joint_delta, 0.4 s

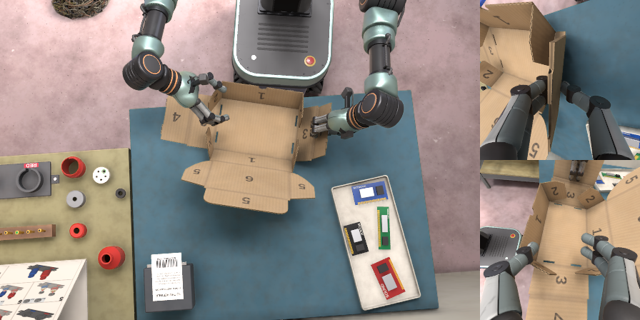R joints 25 20 85 67 -101 3, 554 -195 980, 8 73 -68, 98 7 19, 66, tips 0 -42 146, 12 41 147, -12 41 146. L joints 36 -10 74 18 -104 -81, 601 65 942, 5 -43 -90, 4 90 -42, 0, tips 0 7 144, 12 -6 146, -12 -7 146. Torso joints 767. Base. Camera 877 -123 2161, -15 -1 -99, -7 100 0

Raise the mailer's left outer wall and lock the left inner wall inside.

R498500501499501499501t500500500i500500500m500500500 L497500507500496501500t500471481i500522488m500525486 B500500500
